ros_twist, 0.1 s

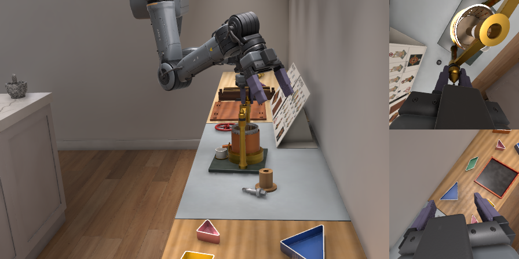R 406 -596 475, 39 -38 -84, -69 -72 0, 94. L 317 198 255, -1 0 -100, -94 -34 1, 27. Base. Camera 356 -1764 758, -14 94 -30, 99 13 -5

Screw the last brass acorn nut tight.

right_twist: {linear: {x: 0.000, y: 0.000, z: 0.000}, angular: {x: 0.00, y: 0.00, z: 0.00}}
right_gripper: {position: 0.094}
left_twist: {linear: {x: 0.000, y: 0.000, z: 0.000}, angular: {x: -0.03, y: -0.04, z: -2.04}}
left_gripper: {position: 0.000}
cmd_vel: {linear: {x: 0.000, y: 0.000}, angular: {z: 0.00}}
